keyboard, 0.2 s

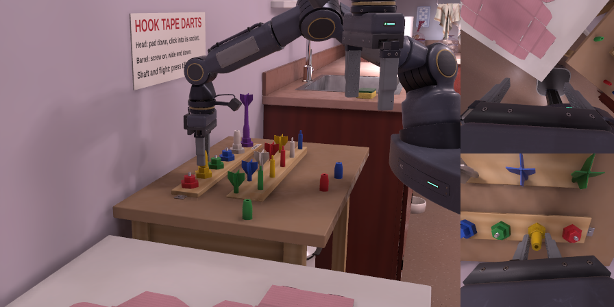R -70 367 1328, 0 100 0, -22 0 -97, 31. L 207 127 814, 0 100 0, -18 0 98, 110. Camera 1266, 0 26 97, 100 0 0

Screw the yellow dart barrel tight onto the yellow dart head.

-
